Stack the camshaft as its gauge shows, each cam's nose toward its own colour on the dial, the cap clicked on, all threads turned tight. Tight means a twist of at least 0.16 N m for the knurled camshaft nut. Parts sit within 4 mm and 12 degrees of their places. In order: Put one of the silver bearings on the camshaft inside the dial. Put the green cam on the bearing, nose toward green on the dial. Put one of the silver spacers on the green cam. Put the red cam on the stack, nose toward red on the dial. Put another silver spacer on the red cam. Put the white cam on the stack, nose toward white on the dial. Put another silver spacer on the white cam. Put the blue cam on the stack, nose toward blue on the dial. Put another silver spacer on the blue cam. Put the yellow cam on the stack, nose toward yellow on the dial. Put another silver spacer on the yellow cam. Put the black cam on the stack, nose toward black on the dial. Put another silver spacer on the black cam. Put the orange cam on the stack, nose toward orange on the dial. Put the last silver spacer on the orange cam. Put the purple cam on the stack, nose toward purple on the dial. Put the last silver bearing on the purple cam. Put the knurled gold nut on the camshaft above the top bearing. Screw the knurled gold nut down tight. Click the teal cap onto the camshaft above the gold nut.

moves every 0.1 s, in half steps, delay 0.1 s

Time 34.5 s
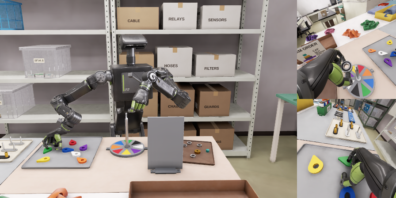C515 R361658557488593465405500532031t516516608i516579608m506544574r490540566l478539560e352609631 L475605562463593505513500599023t516480607i517428607m506455563r490458556l478458551e551602614

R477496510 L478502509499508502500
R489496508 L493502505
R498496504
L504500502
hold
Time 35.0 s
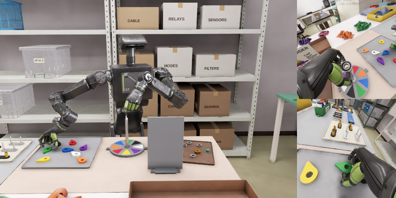C515 R357658558488593464405500532031t516516608i516579608m506544574r490540566l478539560e350607633 L470606563463593507518500598023t516480607i517428607m506455563r490458556l478458551e549603614

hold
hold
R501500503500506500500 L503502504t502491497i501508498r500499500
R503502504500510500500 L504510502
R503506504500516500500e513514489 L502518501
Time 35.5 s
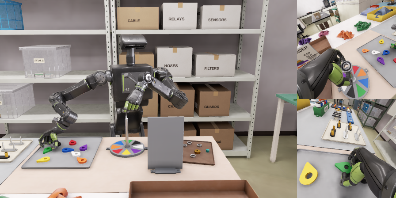C515 R357658559487593465406500535031t516516608i516579608m506544574r490540566l478539560e351608632 L470607563463593507518500598023t517479607i517428607m506455563r490458556l478458550e549604615

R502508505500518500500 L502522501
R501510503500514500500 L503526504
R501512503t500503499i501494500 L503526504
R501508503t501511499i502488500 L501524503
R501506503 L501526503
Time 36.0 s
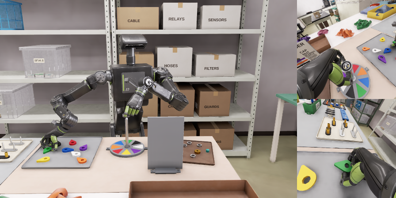C515 R357661559483593467410500544028t516517607i516576608m506544574r490540566l478539560e353611631 L470614563463593507518500598023t517479607i517428607m506455563r490457556l478458550e550607616

Rt500503500i500497500 L501526503
Rt499501499i500497498m500500499r500500499l500500499 L501528503
Rt499505498i500494497m500500497r500500497l501500497 L501538503
Rt499508498i501491496 L501548503
Rm500500497r500500497 L501552503
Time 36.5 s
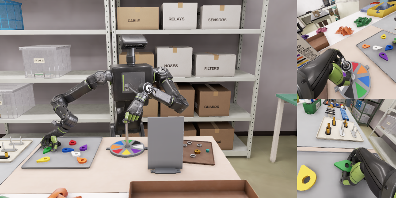C515 R357661559484593467410500544023t517520606i517572608m506544572r490540564l479539558e353611631 L470623563463593507518500598023t517479606i517428608m506455563r490457556l478458550e551612619

Rt500509498i502490497m500500497r500500497l501501497 L501552503
Rm500500497 L501554503
Rm500500497r500500497 L501556503
Rm500500497r500500497l500500498 L501554503
L501554503
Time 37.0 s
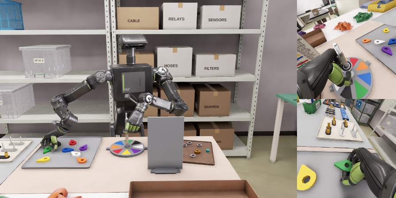C515 R357662559484593467410500544023t517520606i517572608m506544568r490540560l479540554e353611631 L470639563463593507518500598023t517479606i517427608m506455563r490457556l478458550e551620625

Rm500500497r500501497l500500498 L501554503e503518515
L501556503
Rm500500497l500501498 L501552503
L501548503
Rm500501498r499501499 L501536503t499491497
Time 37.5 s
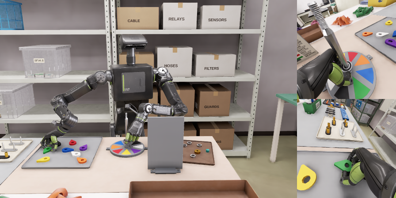C515 R357662559484593467410500544023t517520606i517572608m506544564r491541557l479540552e353612631 L470654563464593507518500598023t517479606i517427608m506455563r490457556l478458550e552626629

L501522503
L501512503
Rr500502499l500501500 L502506501
L502502501
hold
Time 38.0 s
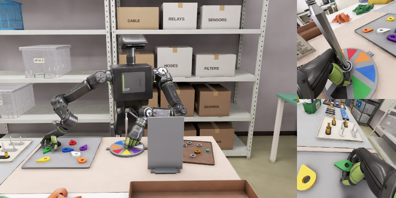C515 R357661559484593466410500544024t518520606i517572608m506545563r490543556l478542551e353612631 L470659563464593507518500598023t516479606i517427608m506455563r490457556l478458550e551628632

hold
R501490503 Lt501496499i501505499
R501474503 L501498503t499500500i500501500
R508458502499492502500t500507498i501491497 L501496503t500502500i500498500
R519452503500482500500t499505499i500494498 L501494503t498504500i499496500
R534456504500466500500t500504499i500495499 L501488503t498506501i499494500m500501503r500501502l500501501
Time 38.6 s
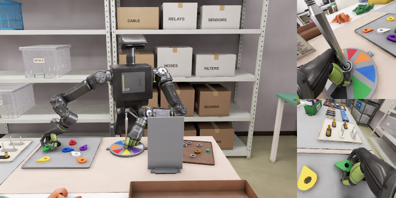C515 R357657559484593466409500542024t517520607i517572608m506545563r490543556l478542551e352610631 L470659563464593507518500598024t516480607i517426608m506455563r490457556l478458550e551628632

R547464504500454500500m500500501r500500501 L504480502t499505501m500500506r500503503l501502505
R555468503500446500500l500500501e473446513 L516476499t501502501i500498500m500500506r500502506l500502504
R557468503500442500500 L536476496t502496499i501505500m500500509r500501508l501502508
R559468503500442500500i501494498 L562480494t502495499
R559468503501442498500 L581486497
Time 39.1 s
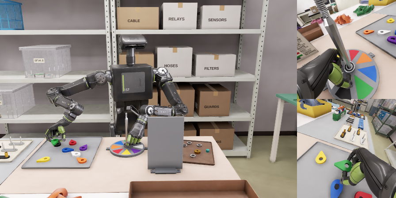C515 R371647559501593463400499496024t517520607i516572608m506545563r490543557l478542552e345594634 L475654563464593507518500598028t516483607i516423608m506456572r490460563l479461557e557626632

R557466503501444498500 L589492506t500499500m500500501
R557466503498444499500t500505499i501493498 L590494517500502500500t500496499i500503499m500500499r500500499l500499499e567480537
R557468503498442499500t500506498i501492497r500500499l501500499 L590494522t500500499i500502499m500501500r499500500l500499500
R559468503501442498500t500507498 L590494522500502500500t500496499i500505498m500500498r500500499l500500499
R559468503503442499500t500508498i501491497m500500499 L590496522500504500500t500501500i500501500m500500501r500500501l500500501
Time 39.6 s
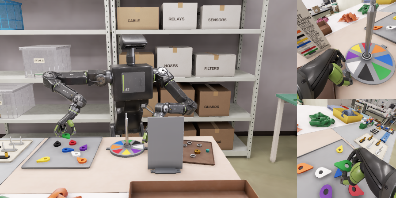C515 R385640560518592466413499450024t517520607i517572608m506545563r490543557l478542552e343568632 L497652565464593507519500598022t516479606i517428607m506456574r490460565l479461559e571622640

R557466503501442498500t500509497i501490496 L590494522t500497500i500503500m500500499r500500499l500500499
R555468502500444500500 L589494524500502500500t500501501i499498501m500500501r500500501l500500501
R555468502500444500500 L590496522500502500500
R558466501501442498500t500507498i501491497 L588500521500504500500
R558466501499442497500i501492497e524444497 L582508520i500499500
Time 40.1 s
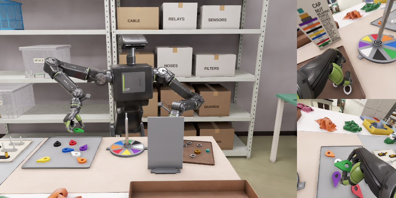C515 R403631561533593483455500410024t517520607i517572608m506545563r490543556l478542551e348546633 L523651571464593507521500598021t516479606i517428607m506456574r490460566l478461560e587614656

R558468501498442499500i501491497e533440488 L558526514
R560468502500442500500t500508498 L532536508
R560468502501442498500t501509498i502490497 L512530504
R557468503501444498500 L504512502
R557468503501444498500 L499504502
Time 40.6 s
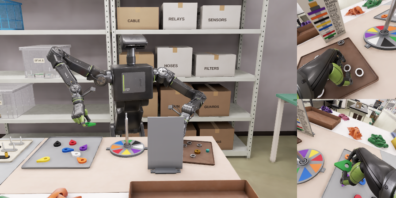C515 R417623561537593500503499400024t517520607i517572608m506545563r490543556l478542551e358532629 L534657574464593508522500597022t516479607i517428607m506456574r490460566l478461560e590614661

R557468503501444498500
R560466502499442497500t500508498i501492497e569462462
R559468503499442497500t500507498e547484466
R558468505501444498500t500506498i501493498e530500468
R556470504501444498500t500505498i500494498e519512467
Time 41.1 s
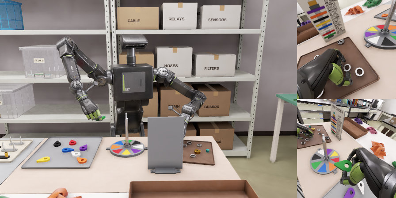C515 R433615562532593519554499416024t517520607i517572608m506545563r490543556l478542551e378518618 L534658574464593508522500597022t516479607i517428607m506456574r490460566l478461560e589614662

R557468503501444498500t500504498i500495498e512522463
R557468503501444498500m500500501l500500501e509530460
R557468503501444498500t500504499r500500501e510534455
R562470503500446500500e515538449
R575478503500458500500e524538449
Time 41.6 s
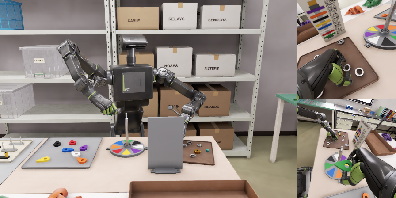C515 R448607563518593533589499455024t517520607i517572608m506545563r490543556l478542551e382524608 L534658574464593508522500597022t516479607i517428607m506456574r490460566l478461560e589614662

R588486505499472497500e532536451
R582494506499486497500e530530459
R564498506m500500501e522524471
R536502505e509520482
R511502501e498516490
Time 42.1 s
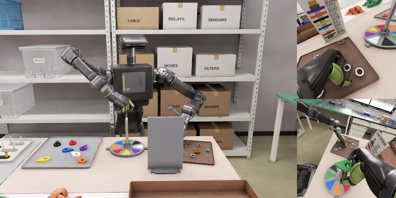C515 R469604564510593536597499477024t517520607i517572608m506545564r490543557l478542552e389533596 L534658574464593508522500597022t516479607i517428607m506456574r490460566l478461560e590614662

R500500500e494512495
R497500501i501495499e494512495
hold
hold
hold
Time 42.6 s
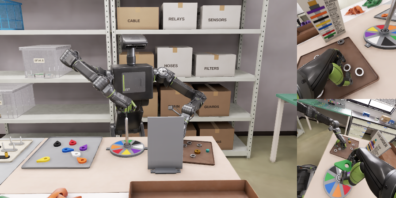C515 R469605564510593536597499476024t517520607i517572608m506545564r490543557l478542552e388535595 L534658574464593508522500597022t516479607i517428607m506456574r490460566l478461560e590614662

hold
hold
R496498503 L497498501
hold
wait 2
R490490502500502500500
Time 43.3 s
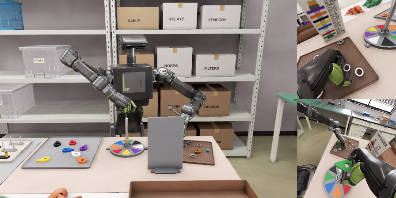C515 R469605564511593536597498476024t517520607i517572608m506545564r490543557l478542552e388535596 L534658574464593508522500597022t516479607i517428607m506456574r490460566l478461560e589614661

R480480499500506500500
R460466495500512500500
R441458492500520500500
R422462489500534500500
R409474489500546500500
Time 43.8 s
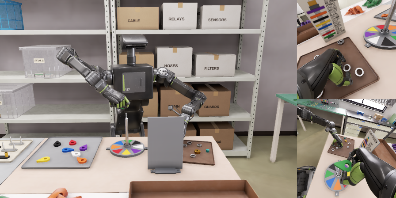C515 R457597562517593534592498460024t517520607i517572608m506545564r490543557l478542552e378531605 L534658573464593508522500597022t516479607i517428607m506456574r490460566l478461560e589614662

R404482486500552500500i501494498e432490571
R404484486500552500500t500505498i501493498m500500499e442492573
R404486486501552503500t500506498i501492498r499500499
R405486487501552503500t500507498i501491497l500500499e478468572
R406484485499552502500t500508498e491462570
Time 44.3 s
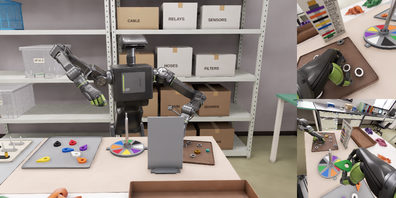C515 R434594558530592524566498425024t517520607i517572608m506545564r490543557l478542552e365528621 L533658574464593508522500597022t516479607i517428607m506456574r490460566l478461560e589615661

R406484485499552502500t500509498i501490497m500500499e498466564
R418486489501546503500e503472551
R433486490501538503500
R454490492501526503500
R472494497499514502500t500507497i501491497
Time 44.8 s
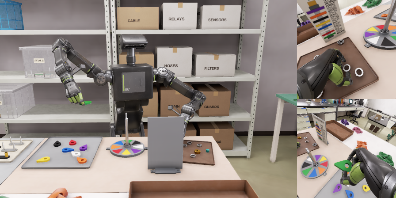C515 R413591553538592511530499405023t517520607i517572608m506545563r489543556l478542551e363521637 L533658574464593508522500597022t516479607i517428607m506456574r490460566l478461560e589614661

R487496500499506502500t500507498i501492498
Rt500504499i501495499
Rm500500501
Ri501495498l501500501
Rr500500501
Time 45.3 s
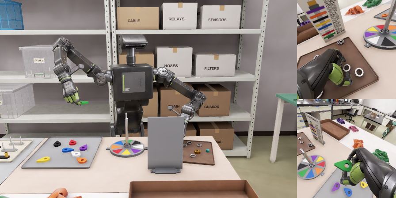C515 R410590553538592509526499403024t517520607i517572608m506545563r489543556l478542551e364519638 L533658573464593508522500597022t516479607i517428607m506456574r490460566l478461560e589614661

hold
hold
R503498504
hold
hold
hold
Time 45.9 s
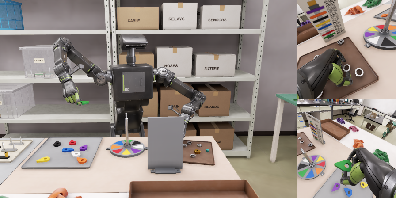C515 R411590553538592509526499403024t517520607i517572608m506545564r490543557l478542552e364519638 L533658573464593508522500597022t516479607i517428607m506456574r490460566l478461560e589614661

R501518512502506492500
R500540522504512484500e483516507
R499550529505516478500e480520508
R501552530503518477500e474526507
R505556530503520477500e467536508
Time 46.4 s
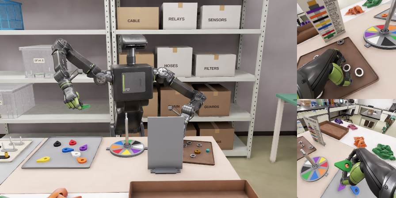C515 R411600558552585507515499401024t517520607i517572608m506545564r490543557l478542552e360524640 L533658574464593508522500597022t516479607i517428607m506456574r490460566l478461560e589614661

R507558531502520479500e460548508
R509558530502520479500e454560510
R513556527499522479500
R517556524498522481500
R520552522499520484500
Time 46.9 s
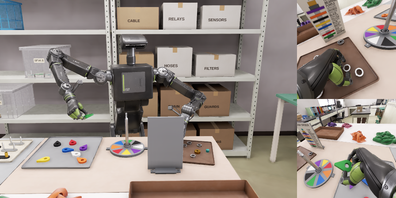C515 R415616564568573496495499400024t517520607i517572608m506545564r490543557l478542552e347541643 L533658573464593508522500597022t516479607i517428607m506456574r490460566l478461560e589614661

R524546519500518487500
R528542516498518490500
R529536513499516493500
R531530509499514497500
R529524504499512502500
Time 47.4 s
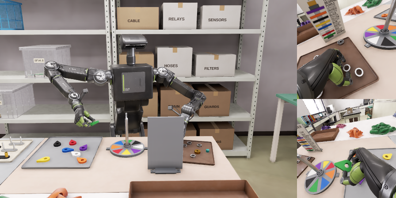C515 R422627567572567484479499402024t517520607i517572608m506545564r490543557l478542552e342560642 L533658574464593508522500597022t516479607i517428607m506456574r490460566l478461560e589614661

R531518500500510504500
R529512497503506508500
R530508495503502511500
R530504491502500514500
R528502490503498515500
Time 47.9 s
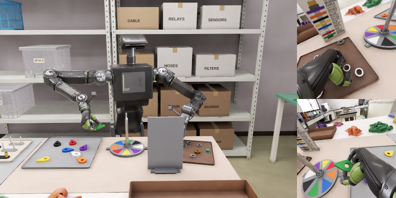C515 R429631566567572482475499403024t517520607i517572608m506545564r490543557l478542552e342570636 L533658574464593508522500597022t516479607i517428607m506456574r490460566l478461560e589614661

R525500490504494518500
R525498490503492520500
R522498491503490520500
R521498490503488520500
R518496491503488520500
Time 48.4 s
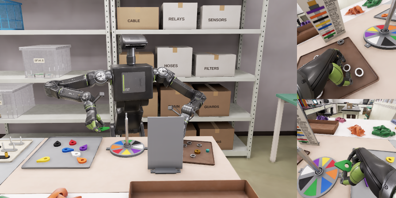C515 R435632563555583489481500402024t517520607i517572608m506545564r490543557l478542552e345587629 L533658573464593508522500597022t516479607i517428607m506456574r490460566l478461560e589614661

R517496493502488517500
R510496498502492510500
R504498502
hold
hold
Rt501504499i500495499m500500501l500499500
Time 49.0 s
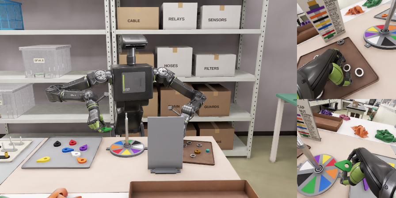C515 R438632562547588495489500401024t517520607i517572608m506545564r490543557l478542552e349594624 L533658574464593508522500597022t516479607i517428607m506456574r490460566l478461560e589614661

hold
R498498499
hold
hold
hold
R502492501499494502500
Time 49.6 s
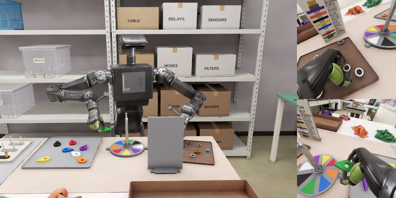C515 R437632562547588494488500401024t517520607i516572608m506545564r490543557l478541552e349594624 L533658573464593508522500597022t516479607i517428607m506456574r490460566l478461560e589614661

R506484501499488502500
R511472501499478502500
R517460502500470500500
R522448500499460502500
R527440500499452502500
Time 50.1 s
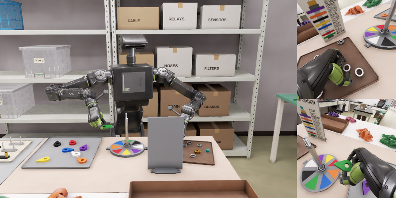C515 R440626562546589503507499400024t517520607i516572608m506545564r490543557l478541552e349591622 L533658573464593508522500597022t516479607i517428607m506456574r490460566l478461560e589614661

R529438501499448502500
R529436501499448502500
R530438502499448502500
R532442503499448502500
R538452504499448502500
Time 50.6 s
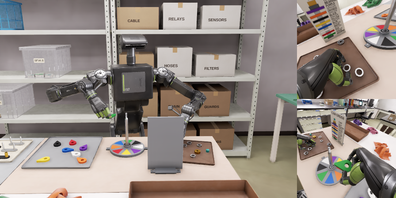C515 R447611562539590521548499412024t517520607i516572608m506545564r490543557l478541552e355593613 L533658573464593508522500597022t516479607i517428607m506456574r490460566l478461560e589614661

R546464503496448503500
R553482502496448503500
R559492503496448503500
R559498503495452502500
R556500504495454502500t500505498i501494498
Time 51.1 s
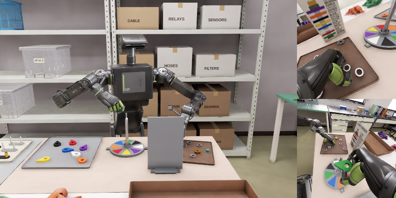C515 R459603563523591534584499445024t517520607i516572608m506545564r490543557l478541552e372596597 L533658573464593508522500597022t516479607i517428607m506456574r490460566l478461560e589614661

R545500505495462502500t500506498i501493498m500500499r500500499l501501499
R532500503497474501500t500507498i501492498
R516502504498486499500t500506498i501493498l500501499
R505504503t500504499i501495499
Rl500500501
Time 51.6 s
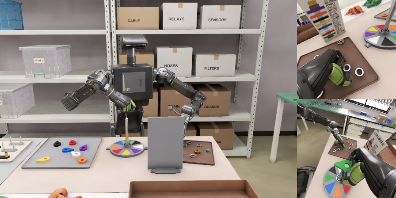C515 R469604564512592536596498473024t517520607i516572608m506545564r490543556l478542551e385597589 L534658573464593508522500597022t516479607i517428607m506456574r490460566l478461560e589614662

R497500501
Rm500500501r500500501l501499501
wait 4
R498498504
hold
hold
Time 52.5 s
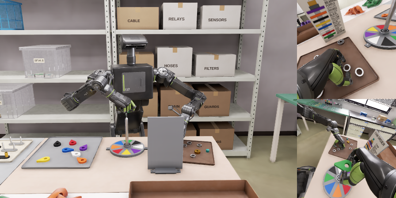C515 R469605564512593536596498473024t517520607i517572609m506545564r490543557l478541552e385598589 L534658573464593508522500597022t516479607i517428607m506456574r490460566l478461560e589614661

hold
R498504504 L500504500
R498512504 L502510501
R498520504 L502514501
R498524504 L499514502t501494500i501506501
R499526502 L499510502t501488500i501511501
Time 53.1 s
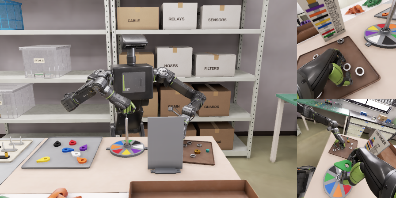C515 R469608564512593536596498473024t517520607i517572609m506545564r490543557l478541552e384600590 L534661573464593508522500597022t516479607i517428607m506456574r490460566l478461560e589615662

R499528502 L499504502i501511500
R499528502 Li500503500
R499528502 L499500502t500502498i501503497r500500499l501500499
R499528502 Lt500499497i501507496m500500497r500500497l501500497
R499532502 Lt500496497i502510495
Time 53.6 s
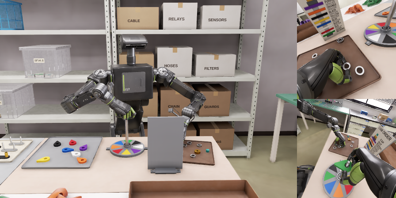C515 R469615564512593536596498473024t517520607i517572609m506545564r490543557l478541552e383603592 L534662573464593508522500597012t517472607i517433609m506456574r490460566l479461560e589616662

R499542502i501493498 Li501507497m500500497r500500497
R498552504i501494498m500500499r500500499 Lt500492497i501509497m500500497r500500497l501500497
R498558504 Lm500500497
R499558502 Lm500500497r500500497
R499558502t500505499i500493498 Li502510496m500500497r500500497l500500498
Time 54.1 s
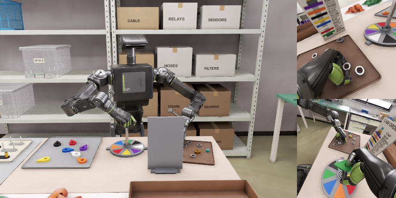C515 R469629564512592536596498473024t517520607i517573608m506545564r490542557l478541552e382609595 L534662573464593508522500597012t517473607i517435608m506456569r490460561l480461555e589616662

R498556504t500506498i501492497l500501499
R498556504t500503499i500494498 Lm500500497r500499497l500500498
R496558503t500504499i501494498
R496558503t500505499i501493498 Lm500500497l500499498
R498554504t500506498i501492497m500500499
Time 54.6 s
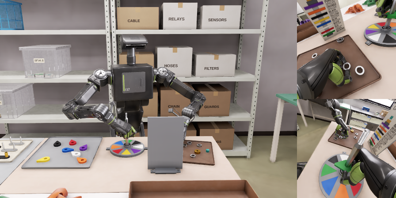C515 R469644564512592536596498473024t517521606i516573608m506545564r490542556l478542551e382614599 L534662573464593508522500597012t517473607i518435608m506456565r491459557l479461553e589616662

R499542502t501507498i502491497r500501499 Lm500499498r499499499
R497526501t501508498i501490497
R497514501i502489496 Lr499498499l500499500
R498508504
R498504504
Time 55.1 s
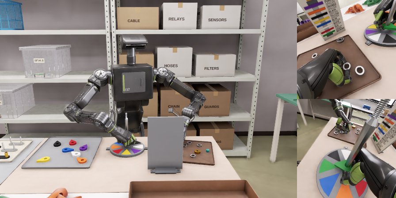C515 R469654564512592536596498473023t517521606i516573608m506545563r490543556l478542551e383618601 L534662573464593508522500597013t517473607i518435608m506455562r490458556l479459551e589616662

hold
hold
R498500504501500503500t500504499i500495499 L499490502
Rt500501500i500499500 L497478501
R496498503t500498500i500502500 L496468500
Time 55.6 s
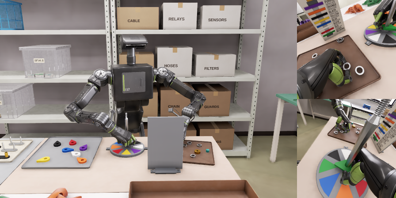C515 R469654564512593536596499473023t517521606i517573608m506545563r490543556l478542551e383618601 L534661573464593508522500597013t517473607i518435608m506455562r490457556l478459551e589615662

R497496501t498496500i500504500 L491462500
R499486502t498494501i499505500m500499503r500499502l500499501 L482456500
R498478499500502500500t499496501i499505500m500499507r500496504l501498505 L471452499
R489474487501512498500i499503500m500498507r500499505l500499503 L462448496
R475478474501524498500t501500500i500501500m500499507r500499503l501499506e472484506 L454446494
